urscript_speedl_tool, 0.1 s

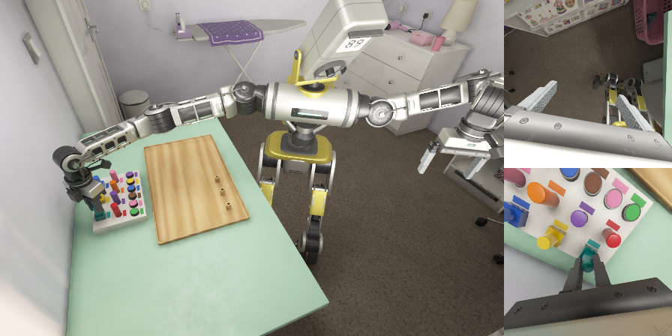R -492 703 570, 0 100 0, 92 0 -40, 20. L 542 484 542, 0 100 0, -99 0 15, 110. Base. Camera 781, 2 67 74, 100 -3 0

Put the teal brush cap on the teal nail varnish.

speedl(in_tool([0.000, 0.001, -0.010, 0.00, 0.00, 0.00]), a=5) # right
rq_move(175) # right
speedl(in_tool([0.000, 0.000, 0.000, 0.00, 0.00, 0.00]), a=5) # left
rq_move(0) # left
set_base([0.000, 0.000, 0.00])
